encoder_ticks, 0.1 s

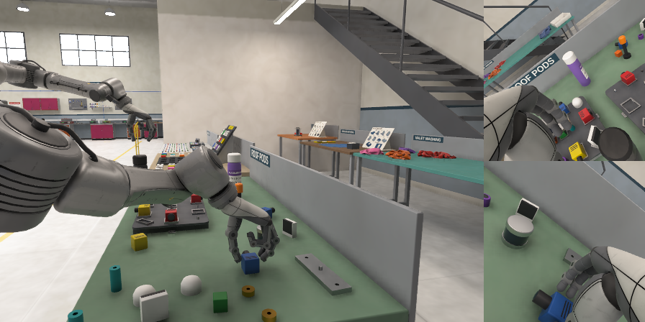R joints 24 58 -49 104 21 -63 75, 624 -388 38, 0 1 -100, 95 -31 0, 41, tips 14 22 134, 26 79 135, 7 79 135, -11 44 71. L joints 47 91 -57 123 68 -44 35, 592 390 259, -1 0 -100, -94 34 1, 45, tips 14 -20 134, 25 -81 136, 7 -81 135, -11 -44 71. Torso joints 764. Base. Camera 260 -934 349, 53 84 -15, 85 -53 -1
2325,2712,1488,3230,2283,1335,2900,41,14,22,134,26,79,135,7,79,135,-11,44,71,2582,3080,1402,3444,2818,1546,2444,45,14,-20,134,25,-81,136,7,-81,135,-11,-44,71,764,0,0,2048

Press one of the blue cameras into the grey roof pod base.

2321,2705,1487,3220,2272,1344,2901,35,14,25,134,26,74,135,7,74,135,-11,44,71,2581,3081,1402,3444,2818,1546,2444,45,14,-19,134,25,-81,136,7,-81,135,-11,-44,71,764,0,0,2048
